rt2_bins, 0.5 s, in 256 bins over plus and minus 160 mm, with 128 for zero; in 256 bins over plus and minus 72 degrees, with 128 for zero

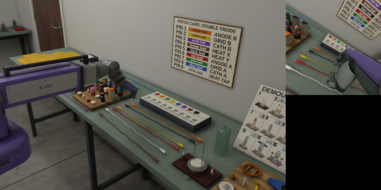R 683 -31 116, -4 13 -99, 95 -31 -7, 7, tips 17 29 104, 18 66 105, 6 36 87, -9 31 78, -18 32 70. Base. Camera -177 -829 708, 70 56 -43, 63 -78 1

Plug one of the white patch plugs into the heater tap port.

0 117 166 124 128 127 135 235 128 128 128 128 128 128 128 128 128 128 128 128 128 128 128 128 128 128
